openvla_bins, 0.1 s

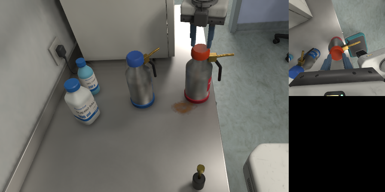R 165 -156 629, 13 66 74, 93 19 -33, 34. Camera 622, -12 -65 -75

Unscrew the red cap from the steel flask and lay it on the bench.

128 130 131 128 128 128 79
